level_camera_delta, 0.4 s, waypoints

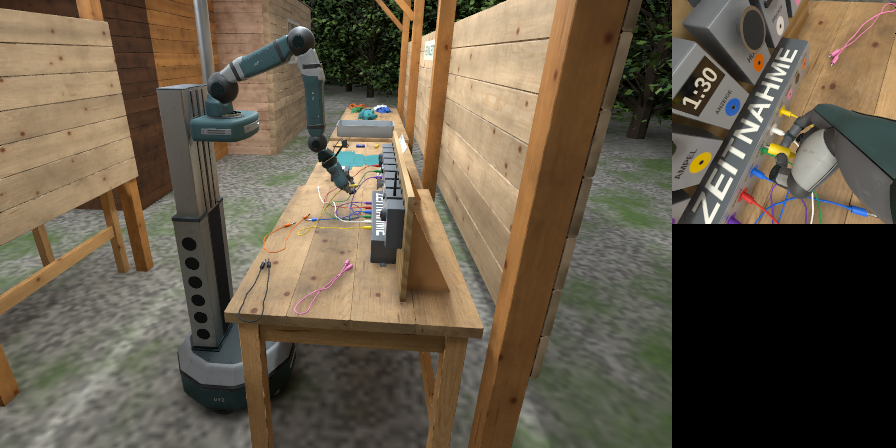R 77 493 1523, 62 60 51, 7 61 -79, 2, tips 17 34 106, 20 57 108, 7 45 62. Base. Camera 1509, 0 39 92, 100 -1 0

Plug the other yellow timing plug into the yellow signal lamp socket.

R543498568513506510498t503511495i501489493m500500500
